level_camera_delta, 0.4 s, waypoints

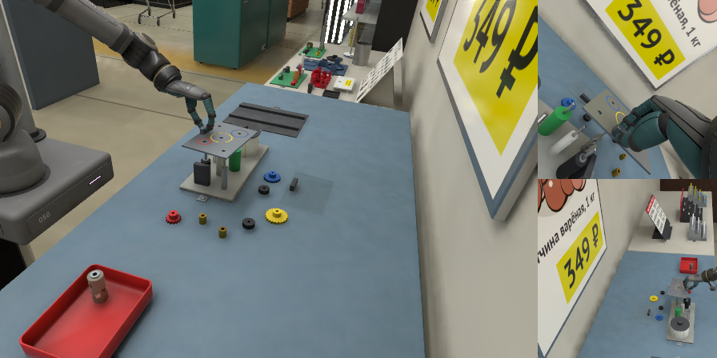R -114 366 764, 31 94 -18, 85 -35 -38, 6, tips 12 30 104, 17 48 106, 3 49 105. Base. Camera 528, 5 55 84, 100 -9 0

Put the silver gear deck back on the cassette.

R488512553499485499494t501514495i500490496m500496498 B500500500
